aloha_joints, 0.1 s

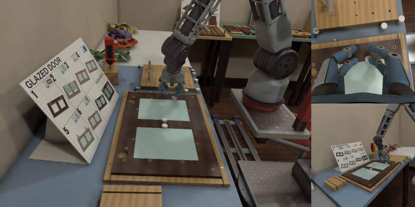R joints -14 25 126 -38 46 -129, 703 -13 881, -5 -47 -88, -99 10 0, 28, tips 19 -22 147, 18 22 147, -18 22 147, -18 -22 147. Torso joints 367. Base. Camera 800 875 1356, -3 -85 -53, -100 0 5
[-0.244, 0.439, 2.205, -0.664, 0.799, -2.251, 0.22, 0.019, -0.022, 0.147, 0.018, 0.022, 0.147, -0.018, 0.022, 0.147, -0.018, -0.022, 0.147, 0.367, 0.000, 0.000, 0.000]

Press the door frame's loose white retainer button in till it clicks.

[-0.241, 0.460, 2.190, -0.672, 0.793, -2.247, 0.22, 0.019, -0.022, 0.147, 0.018, 0.022, 0.147, -0.018, 0.021, 0.147, -0.018, -0.021, 0.146, 0.367, 0.000, 0.000, 0.000]
